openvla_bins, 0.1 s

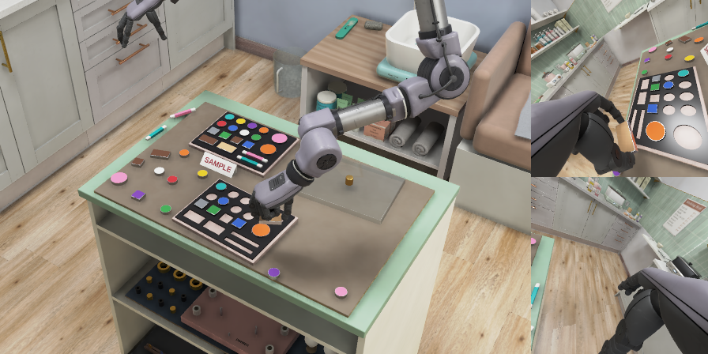R -357 -402 2020, 0 76 65, -96 19 -22, 96, tips 15 -12 123, 26 105 124, 5 106 125, -16 106 122, -40 102 103. L 12 90 1586, -1 76 65, 99 -6 8, 31, tips 15 -15 125, 23 -77 126, 5 -45 64, -12 -42 58, -27 -39 53. Base. Camera 1222, 0 -76 -65

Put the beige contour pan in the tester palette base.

128 128 128 128 128 128 255 128 128 128 128 128 128 128 128 128 128 128 128 128 128 128 114 125 133 128 138 136 42 128 128 128 128 128 128 128 128 128 128 128 128 128 128 128 128 128 128
